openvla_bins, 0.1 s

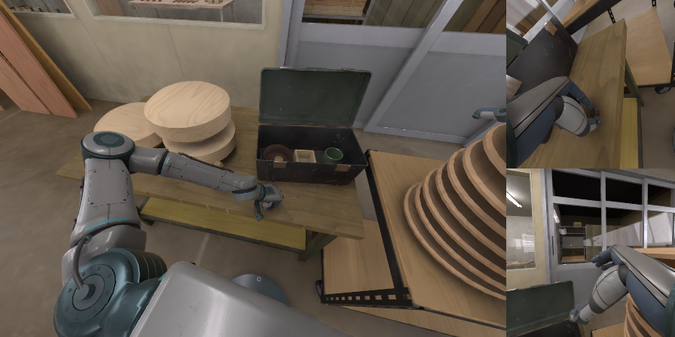R 384 -127 244, -25 -33 91, 63 -77 -10, 93, tips 15 -10 122, 21 103 119, 4 105 123, -13 105 119, -28 102 98. L 75 154 677, 0 63 78, -90 34 -27, 2, tips 15 -33 123, 15 -64 123, 6 -37 87, -8 -32 78, -19 -32 71. Camera 643, 0 -62 -79

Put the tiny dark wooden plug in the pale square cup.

128 128 128 128 128 128 255 128 128 128 128 128 128 128 128 128 128 128 128 128 128 128 128 125 124 128 128 128 1 128 128 128 128 129 128 128 128 128 128 128 128 128 128 128
